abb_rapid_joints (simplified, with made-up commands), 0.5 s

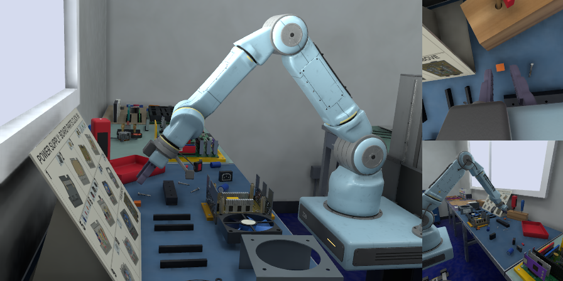R joints -5 35 -2 105 -6 4 6, 675 30 78, 59 1 -81, 2 -100 0, 28. Torso joints 458. Base. Camera 693 1067 411, -18 -96 -21, -98 17 6
MoveAbsJ [-4.7,35.5,-2.0,104.8,-5.6,4.3,5.8], v10, fine, tool0;
g_MoveTo 28.1;
Set_torso [457.7];
Set_base [0.0,0.0,0.0];

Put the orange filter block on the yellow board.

MoveAbsJ [-5.2,41.0,-2.8,106.2,-3.3,-3.6,8.0], v150, fine, tool0;
Set_base [0.0,0.2,0.0];
